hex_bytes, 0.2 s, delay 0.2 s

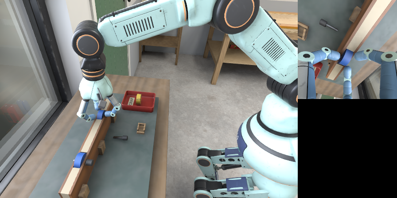R -147 411 433, -4 100 1, -99 -4 11, 35, tips 0 -26 132, 22 13 132, -22 13 132. Base. Camera 508, 2 62 79, 100 -4 0

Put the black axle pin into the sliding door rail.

7FF7BA6EF800800800BF0800800800800800800800800800800800800
